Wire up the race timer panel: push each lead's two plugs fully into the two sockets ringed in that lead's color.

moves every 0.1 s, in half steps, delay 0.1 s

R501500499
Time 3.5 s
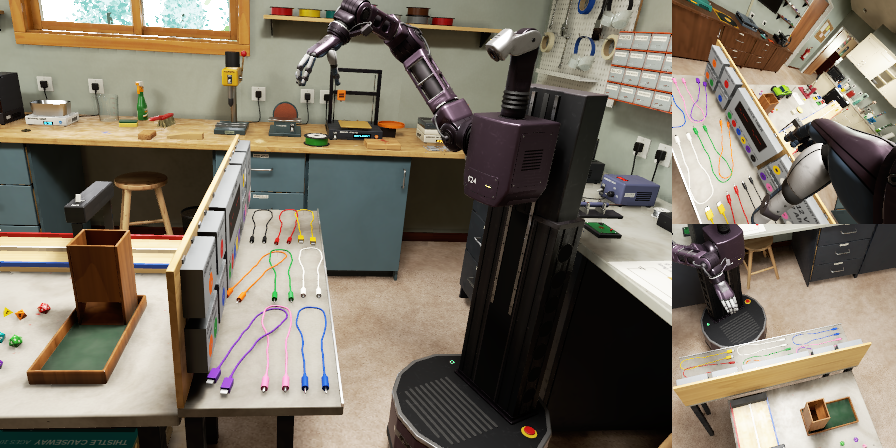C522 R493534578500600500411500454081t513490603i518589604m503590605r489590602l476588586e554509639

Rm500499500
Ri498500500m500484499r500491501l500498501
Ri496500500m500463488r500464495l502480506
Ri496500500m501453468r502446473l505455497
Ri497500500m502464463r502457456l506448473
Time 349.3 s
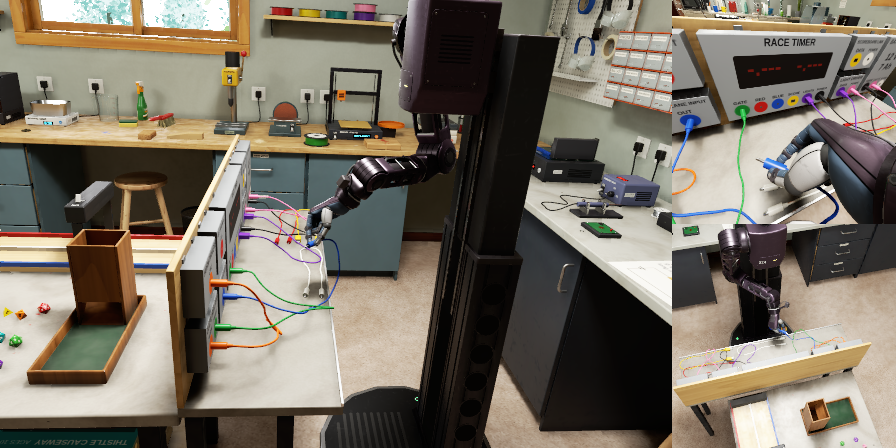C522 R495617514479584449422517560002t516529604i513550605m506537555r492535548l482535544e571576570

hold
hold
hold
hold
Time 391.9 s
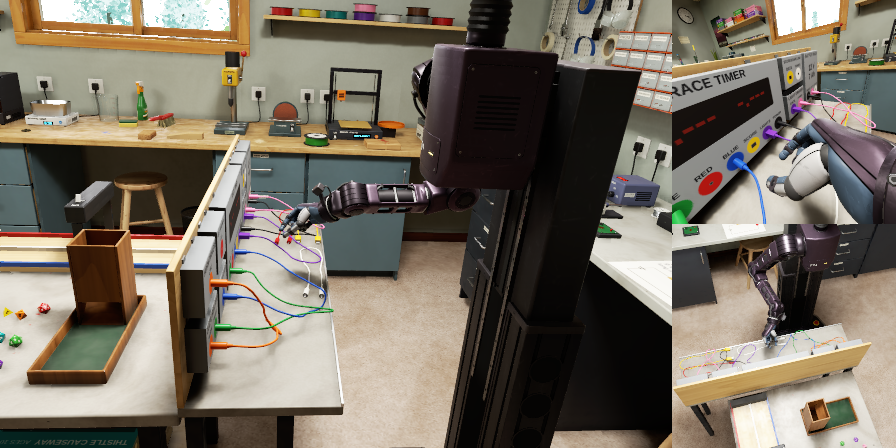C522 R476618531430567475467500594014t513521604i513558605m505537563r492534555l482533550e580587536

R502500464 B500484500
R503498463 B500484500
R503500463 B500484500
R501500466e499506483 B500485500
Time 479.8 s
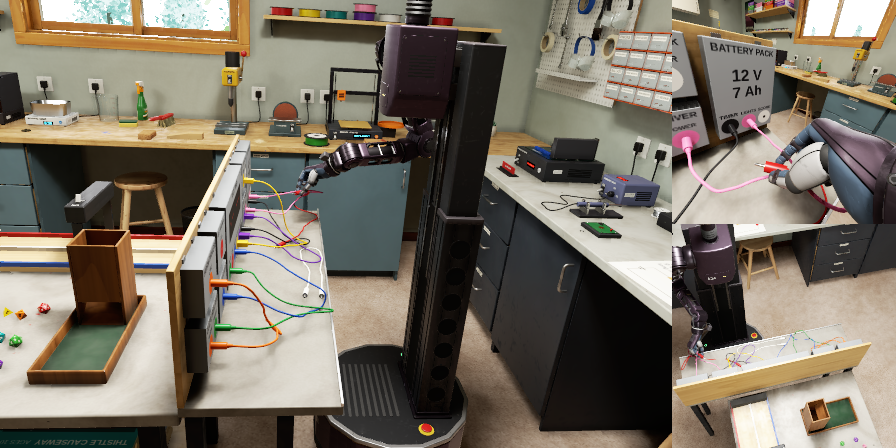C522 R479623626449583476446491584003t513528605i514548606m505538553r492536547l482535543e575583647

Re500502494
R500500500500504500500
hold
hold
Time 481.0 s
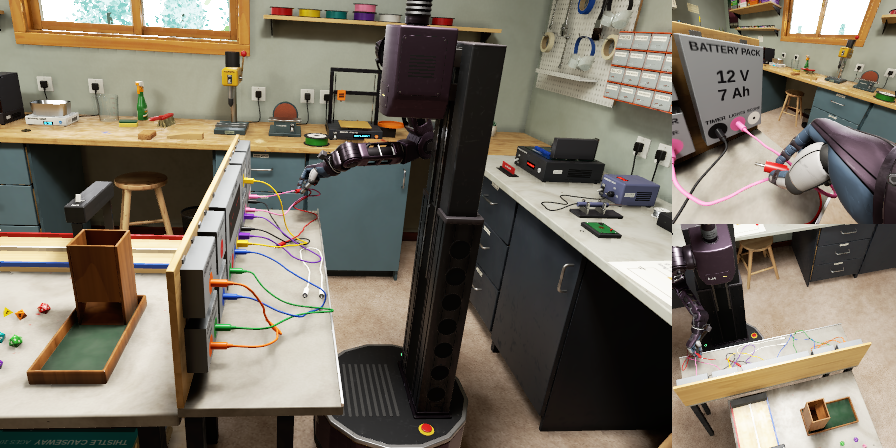C522 R479623628448583479452492587003t513528605i514548606m505538554r492536548l481535544e575584644

hold
R499496499
R499482499e499482501
R499464499e499464501
R500450497e500452500
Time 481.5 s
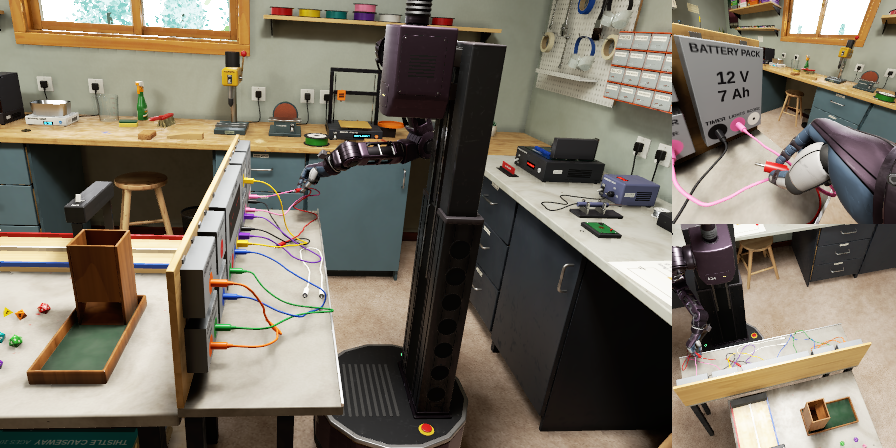C522 R479621628448583479452492587003t513528605i514548606m505538554r492536548l481535544e575583645

R500446497e500454500
R500450497e500456500
R499458499e500456500
R499474499e499460499
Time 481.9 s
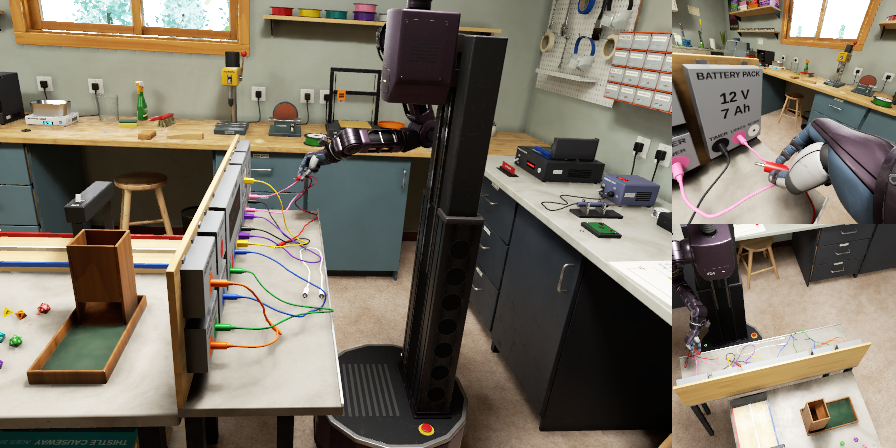C522 R479611628448583479452491587003t513528605i514548606m505538554r492536548l481535544e575574645

Re499478499
hold
hold
hold
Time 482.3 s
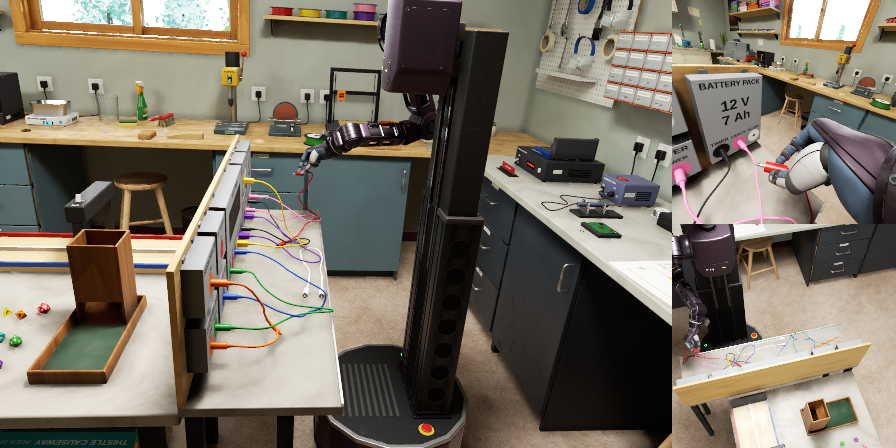C522 R479608628448583479452491587003t513528605i514548606m505538554r492536548l481535544e575569644

hold
B500501500
B500506500
B500514500
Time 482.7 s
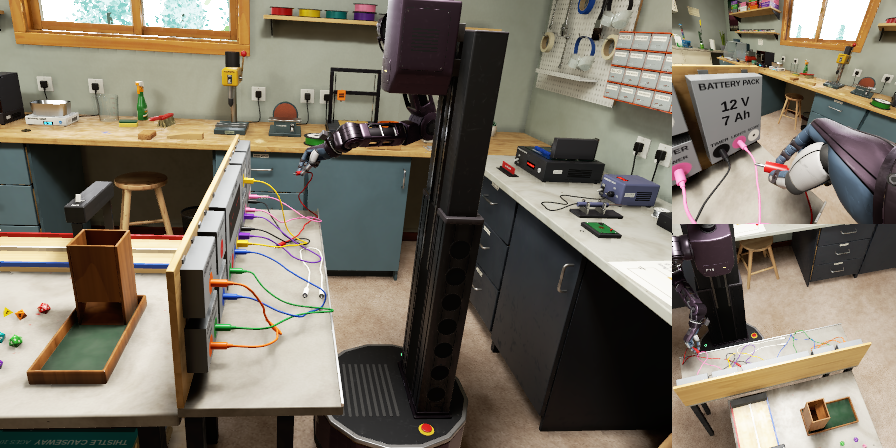C522 R479608628448583479452492587003t513528605i514548606m505538554r492536548l481535544e575569644

B500524500
B499533500
B499542500
B499549500
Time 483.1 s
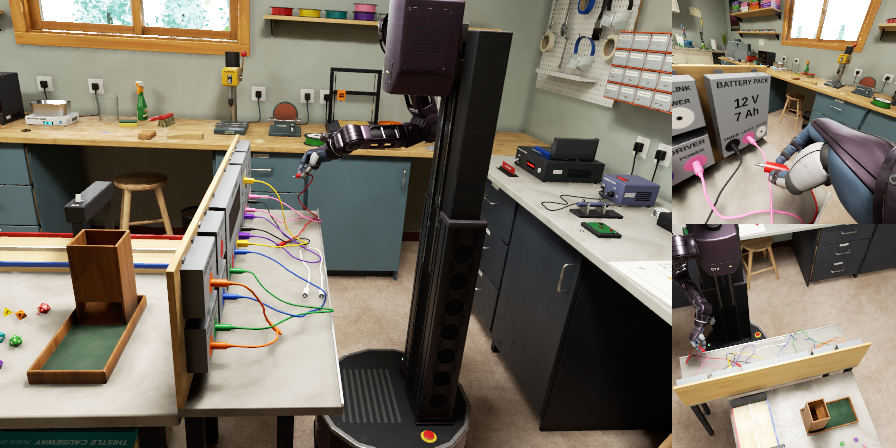C522 R480608619448583479452492587003t513528605i514548606m505538554r492536548l481535544e576569635

B499554500
B499560501
B500564501
B500569500
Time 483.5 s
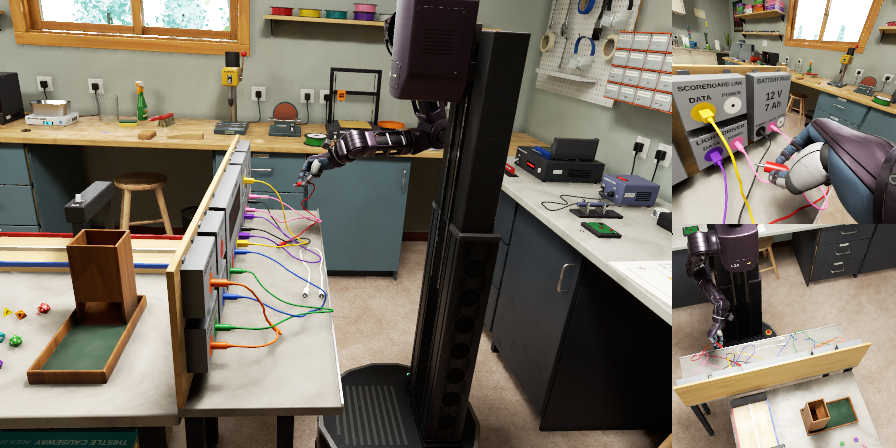C522 R482608596448583479452492587003t513528605i514548606m505538554r492536548l481535544e578569612

B499570500
Rt502509498 B499571500
B499571500
B499568500
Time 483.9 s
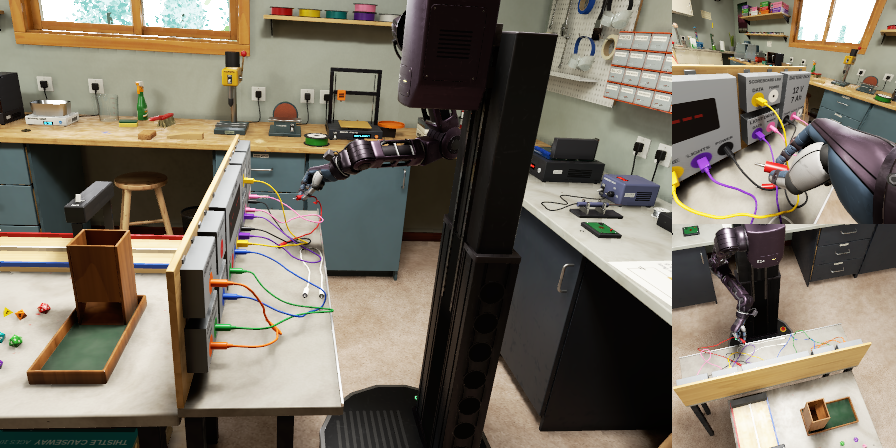C522 R485608566448583479452491587003t513528605i514548606m505538554r492536548l481535544e581569582

B499566501
B499561500
B499557500
B499550500
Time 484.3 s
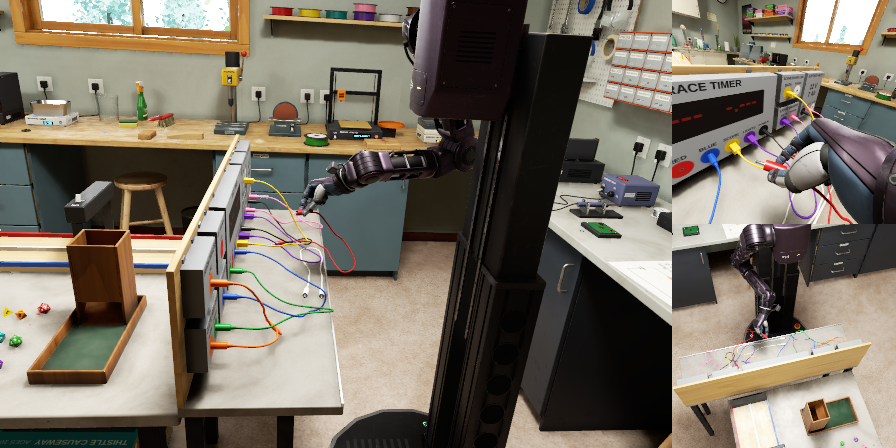C522 R487608541448583479452491587003t514528605i514548606m505538554r492536548l481535544e583569554

B499544500
B500536500
B500527500
B500517500
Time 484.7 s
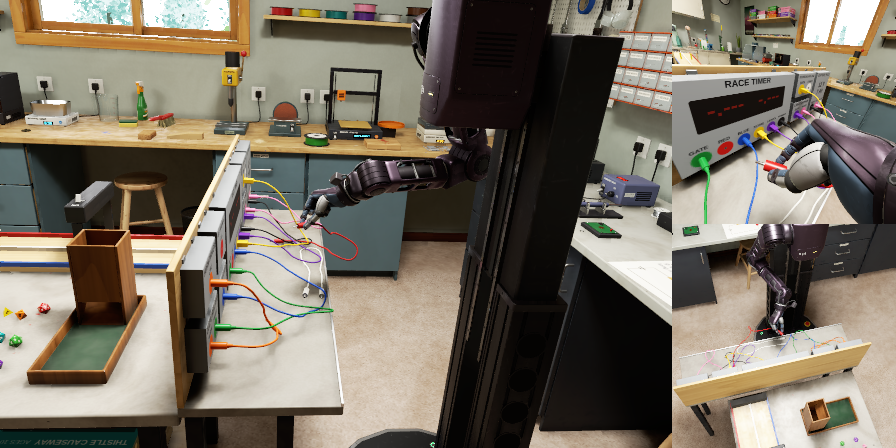C522 R489608518448583479452491587003t514528605i514548606m505538554r492536548l481535544e585569535

B500509500
Rt499508497i501491497
hold
hold
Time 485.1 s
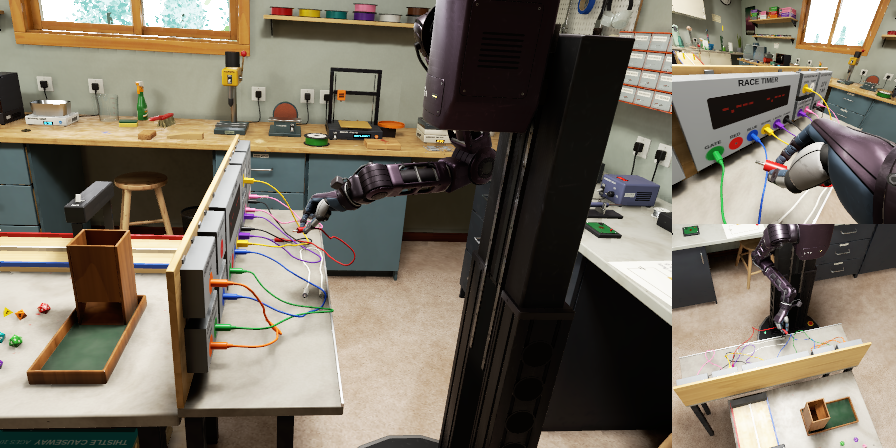C522 R489608513448583479452491587003t514528605i514548606m505538554r492536548l481535544e585569530

hold
hold
hold
hold
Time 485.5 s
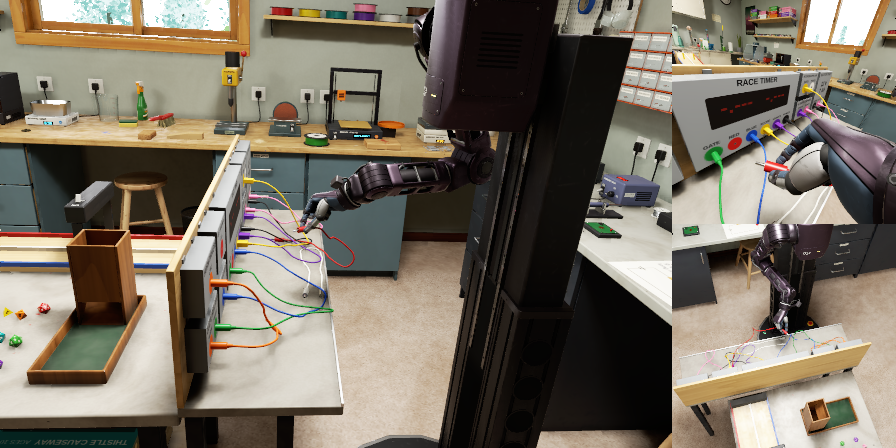C522 R489608514448583479452491587003t513528605i513548606m505538554r492536548l481535544e585569530

hold
hold
R494506498499506499500e491504498
R489512498496512499500e481508497
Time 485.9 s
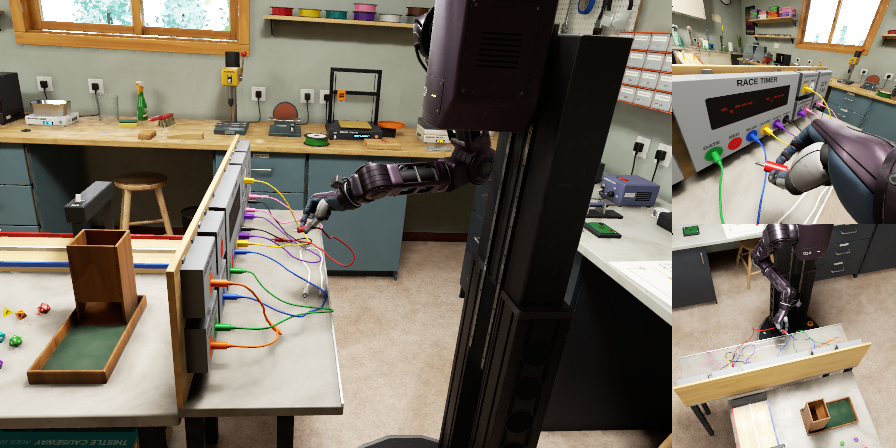C522 R489608514448583479452492587003t513528605i513548606m505538554r492536548l481535544e585569530

R477522501491520498500e468516491
R470532503488528495500e462522474
R466538505484534494500e458524457
R465538504484536494500t500509498e456520447
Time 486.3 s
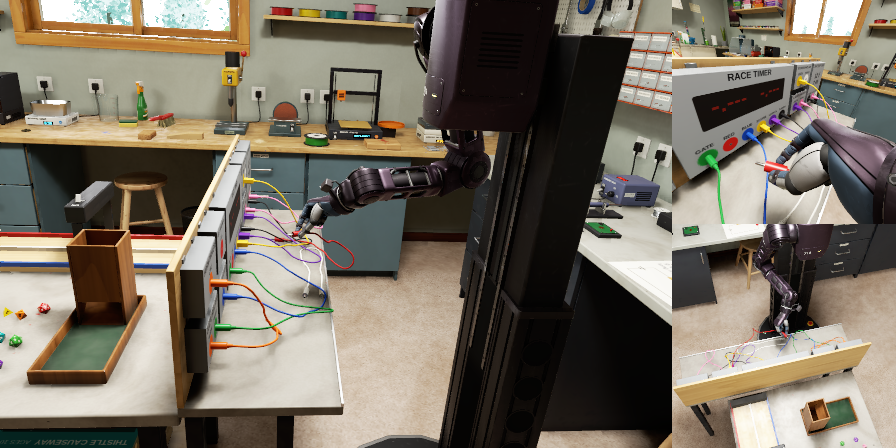C522 R486612514447582482463497593003t513528605i513548606m505538554r492536548l481535544e580572528

R463538502484536494500t501511497i502489496e452518449
R460540502485534492500t501513496i502487495m500500499r500500499l501500499
R452546503487530491500t501514496i502486495
R445548502490526491500t501515495i503485494l500500499
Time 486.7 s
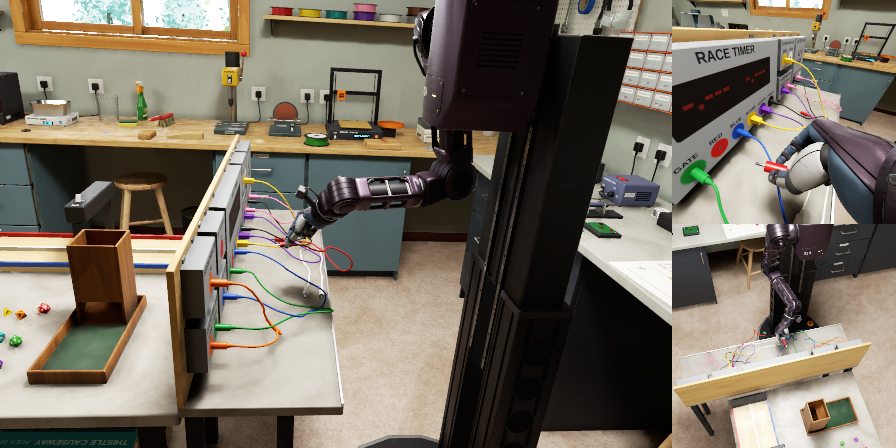C522 R478620516446583485487509599003t513528605i513548606m505538554r492536548l482535544e570575518

R439544502492518491500t501517494i503484493m500500499
R441538501494510492500r500500499
R443528498497504495500
R450520499498502496500
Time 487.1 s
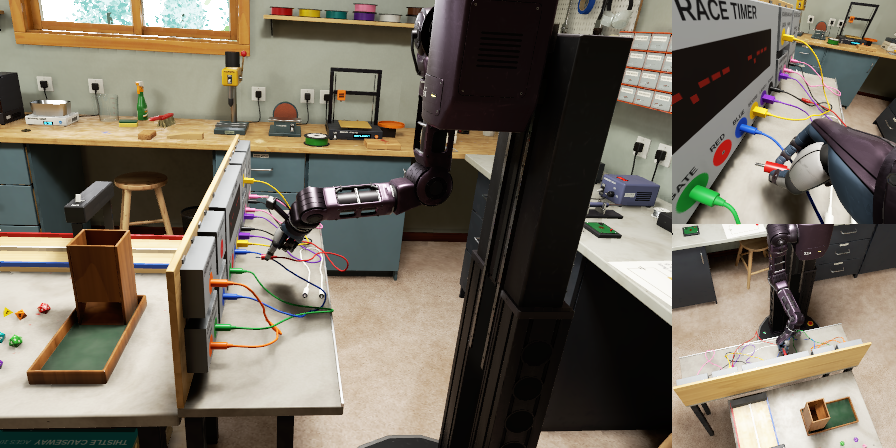C522 R467629516449585487501516599002t513528605i514548605m505538553r492536547l481535543e555577512

R460510497500500497500
R471502496
R486498495t501512496i502488496
R494498498t501508498i501492498
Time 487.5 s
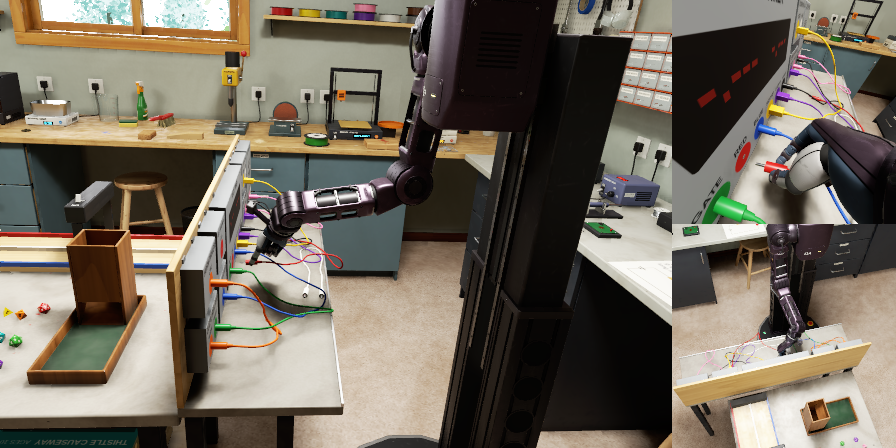C522 R459632516451586487502516599002t513528605i513548605m505538553r492536547l481535543e545577510

Rm500500501r500500501
Rl501500501
hold
hold
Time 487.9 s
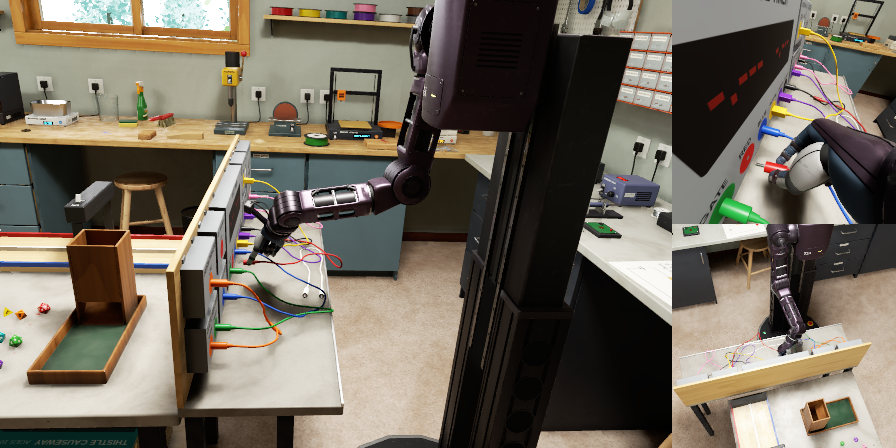C522 R458632516451586487502516599003t513528605i513548606m505538554r492536548l482535544e544577510

hold
hold
R503498500
hold
hold
R500500497
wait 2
R497498497500502503500
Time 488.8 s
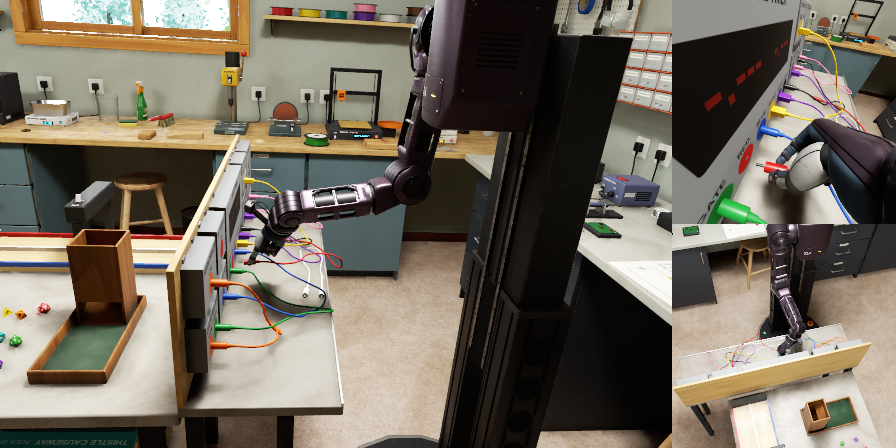C522 R458632516451586487502516599003t513528605i513548606m505538554r492536548l482535544e545577510

R494498498500506506500
R493500499499506507500
R494500500499506507500e496500504
R496500499
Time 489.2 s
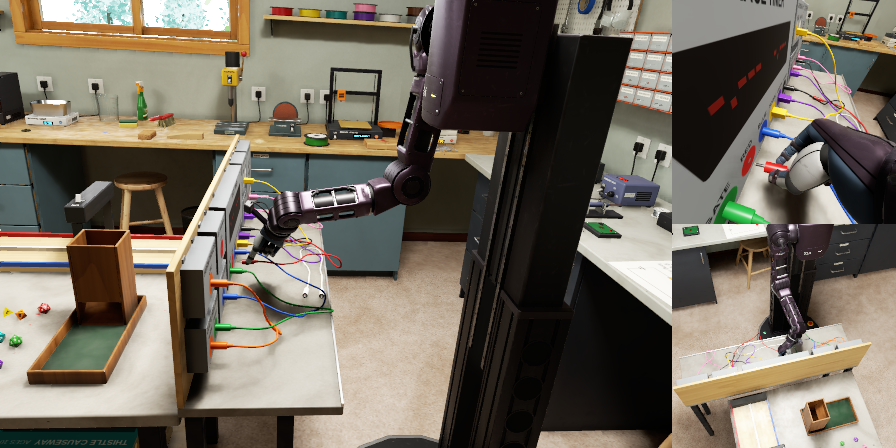C522 R457631516448585488504517599003t513528605i513548606m505538554r492536548l482535544e544576510

hold
hold
hold
R499498499
R494500500
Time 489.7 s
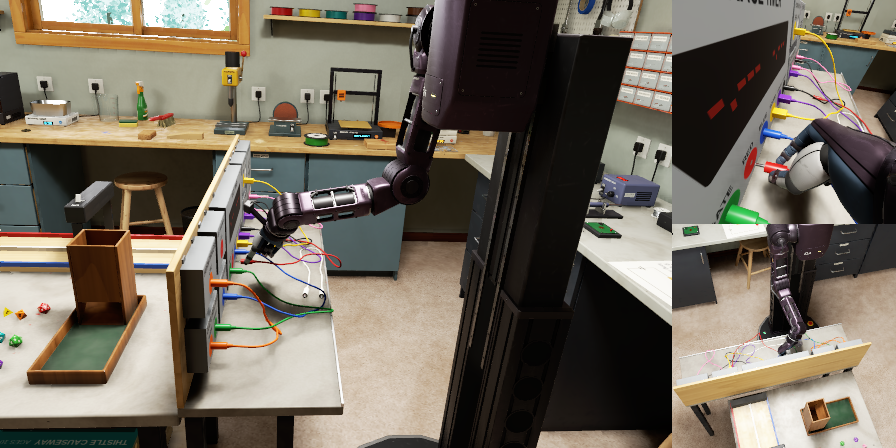C522 R456632516446584489506517598003t513528605i513548606m505538554r492536548l482535544e544576510

R492500501
R493500499
R493500499
R494500498
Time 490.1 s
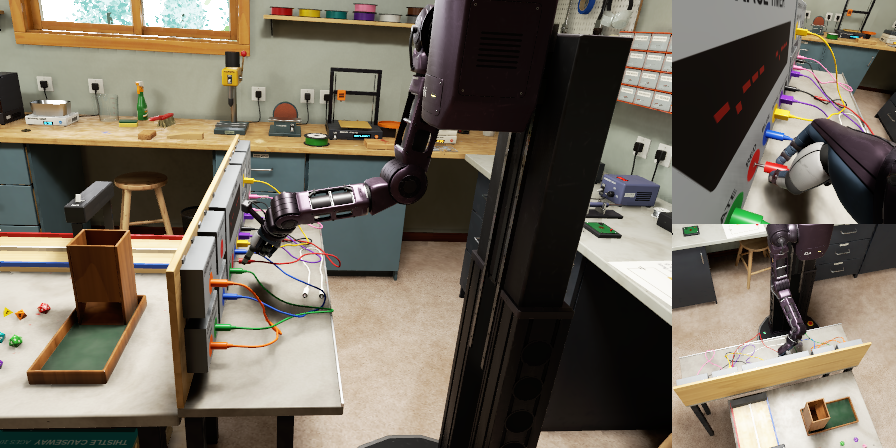C522 R455632517446584489506517598003t513528605i513548606m505538554r492536548l482535544e542576510

R493498496
R493498496
hold
R496500499t502510497i502489496
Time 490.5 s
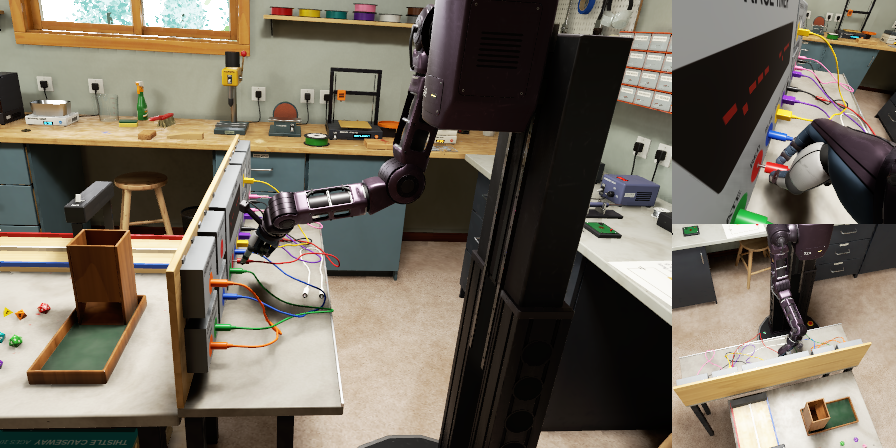C522 R454631516446584489506517598003t512528605i513548606m505538554r492536548l482535544e541576510

Rt503511496i502488495
Rt503513496i502486495m500500499l500500499
Rt503515495i502486494r499500499
Rt503516495i503484494
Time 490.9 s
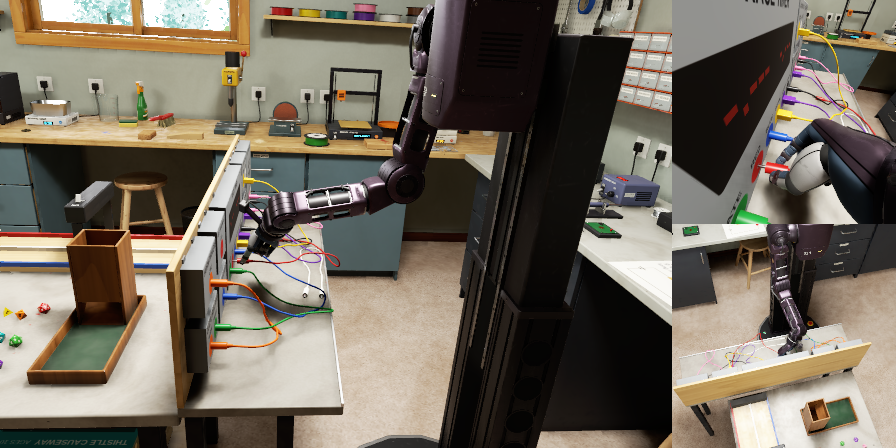C522 R454632517446584489506517598003t512528605i513548606m505538554r492536548l482535544e541576510

Ri503483493
R496500496i503484493
R490500494t504516495e488498505
R487500494e485498508
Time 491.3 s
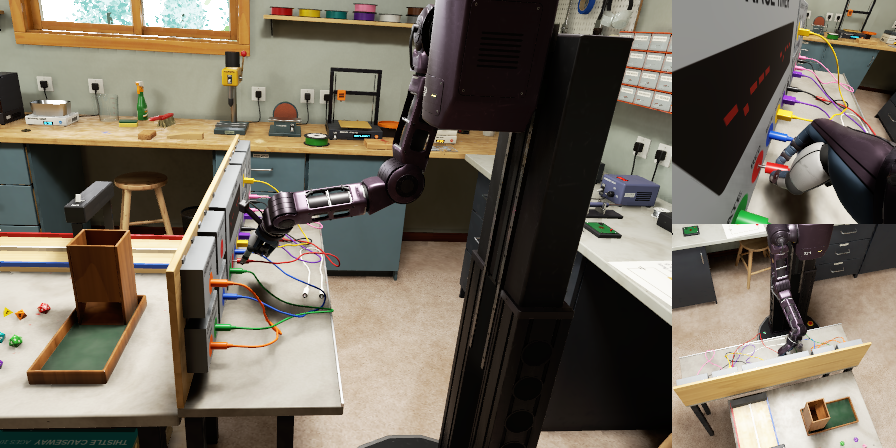C522 R454632517446584489506517598002t512528605i513548606m505538553r491536547l482535543e541576510

hold
hold
hold
hold
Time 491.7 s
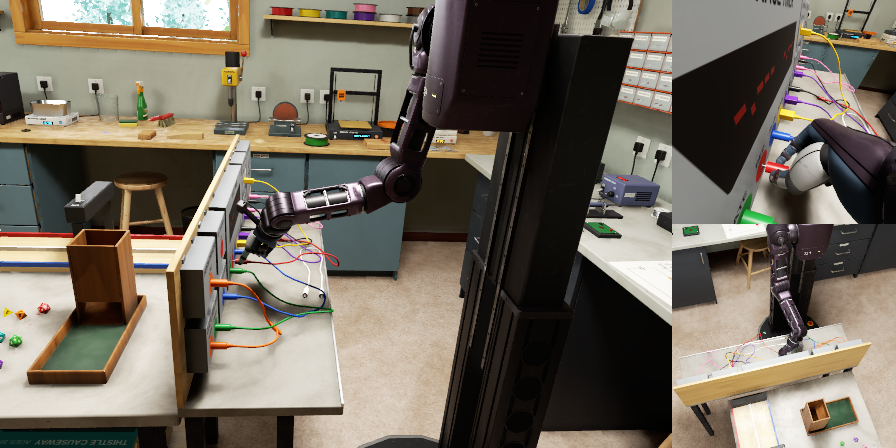C522 R453632516446584489506517598002t512528605i513548606m505538553r491536547l482535543e539576511

hold
Rt502508498i501492497
R497498497t501500500i500499500
R499498499t500498500i500502500
R500500497t500496500i499504500
Rt501493499i500507499m500500502r500500501l500500501
R503500497i500507499m500501503r500499504l501498502
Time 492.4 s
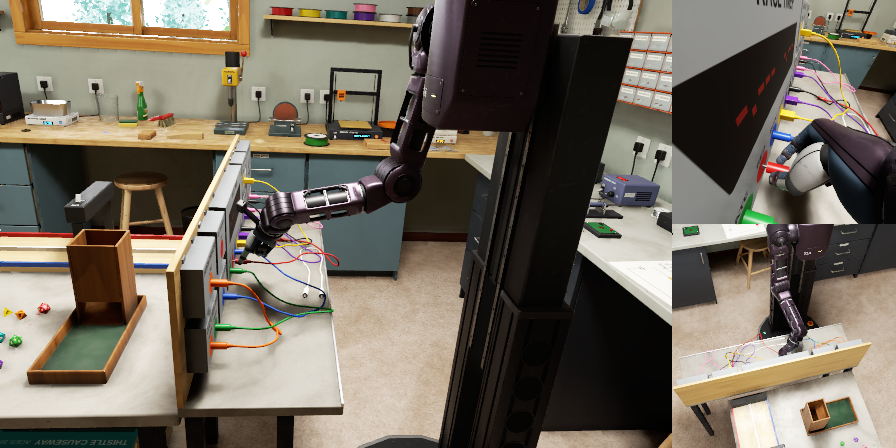C522 R452631516446583488505517598006t512526605i513550606m505538553r491536547l482535543e539576511

R506500500501498501500t501498500i500504500m500500504r500499503l500498504
R511502499501494501500m500499506r500499505l500499503
R517502502500486503500m500498504r500499504l500500502
R520502502499482501500t500501500m500499503r500499504l501500501e530504535
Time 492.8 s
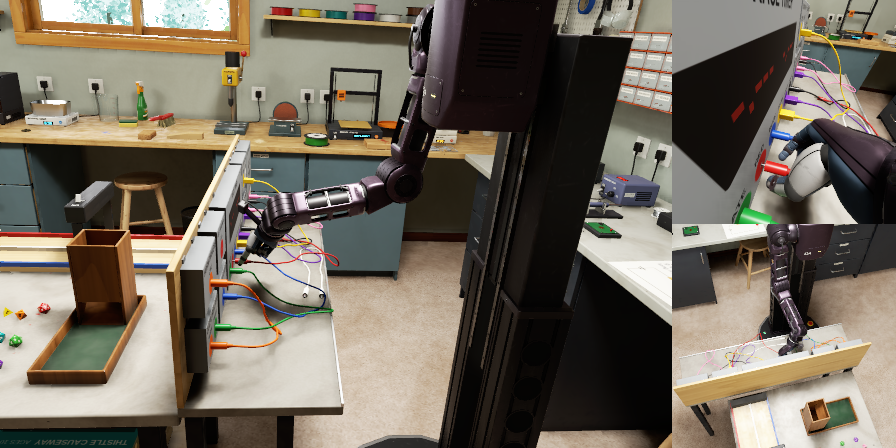C522 R453632516446583488504517599013t513522604i513557605m505538557r491535551l482533546e541576512

R520504502499484501500m500500503r500500502l501500501e525502541
R516504500499488501500m500500502r500500502l500500501e515500535
Rm500500502l500500501e508500521
Rl500500501
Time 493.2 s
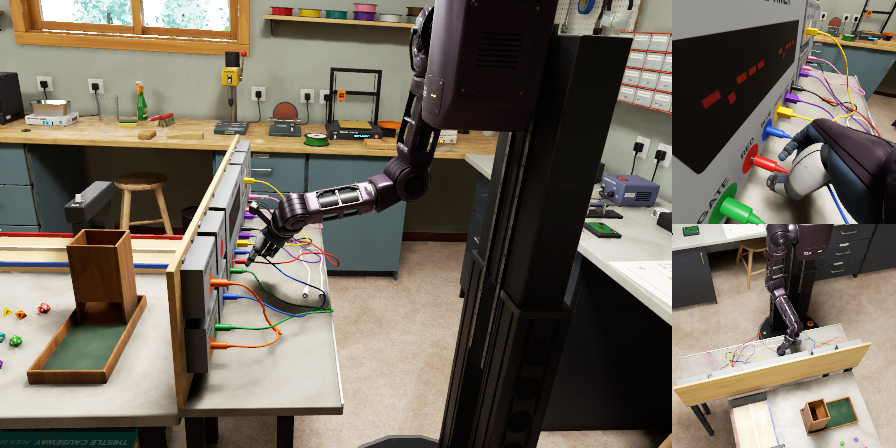C522 R457632516447583482493517598012t513522605i513557606m505536562r491534555l482533548e546577518

Rl501500501
Rl501500501
Rl500500501
Rl500500501
hold
Rt500505500i500494500
R501498499e499500507
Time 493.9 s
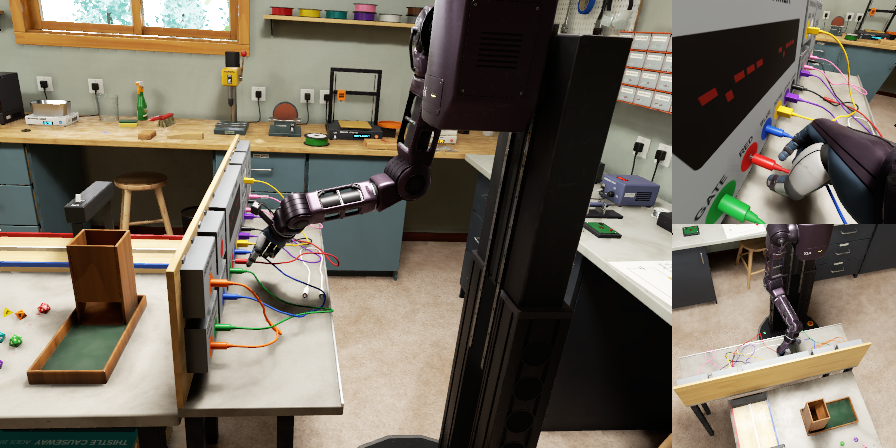C522 R457633516447582481492518598012t513522604i513557606m505536562r491534556l482533550e546577519

Rt500505500i500494500e498500511
Rt500505500i501494500
Rt500504500i501494500
Rt500504500i501494500
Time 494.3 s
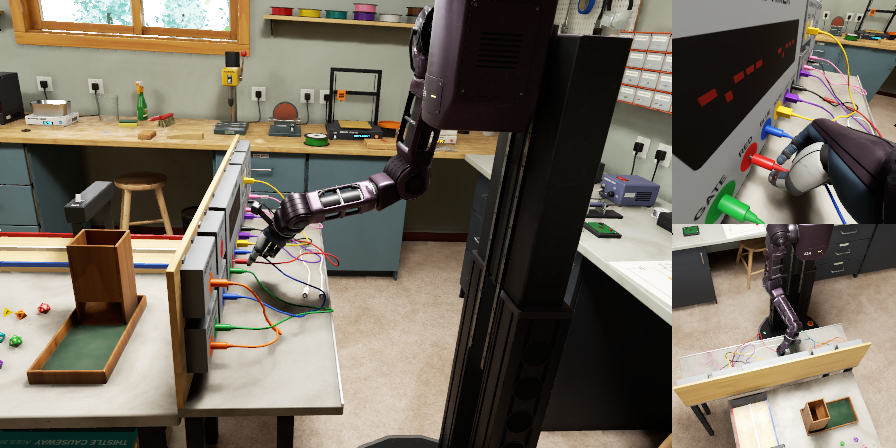C522 R457632516447582481492518598003t513528605i513550606m505536562r491534556l482533550e546577521

Rt500505500i501494499
Rt500504499i501495498
Rt501509497i502490496m500500498r500500498l500500499
Rt502517494i503482493m500500497l501500498
